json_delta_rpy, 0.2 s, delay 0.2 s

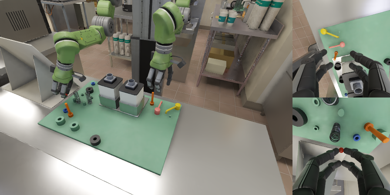R 529 -275 906, 9 -36 -93, 97 23 0, 10, tips 18 -12 146, 18 13 146, -18 8 145, -18 -7 145. L 450 172 994, 0 0 -100, 93 -38 0, 59, tips 18 29 147, 18 -46 152, -18 -30 147, -18 30 146. Base. Camera 965 235 1353, -75 -17 -64, -25 97 4

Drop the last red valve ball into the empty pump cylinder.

{"right": {"position": {"x": -6.6, "y": 20.1, "z": 26.3}, "rotation": {"roll": 0.0, "pitch": -0.1, "yaw": 3.1}, "grip": 0.00, "thumb": {"thumb_x": 0.0, "thumb_y": -1.9, "thumb_z": 1.2}, "index": {"index_x": 0.0, "index_y": 1.9, "index_z": 1.0}, "middle": {"middle_x": 0.0, "middle_y": 1.7, "middle_z": 0.8}, "ring": {"ring_x": 0.0, "ring_y": -1.9, "ring_z": 1.0}}}
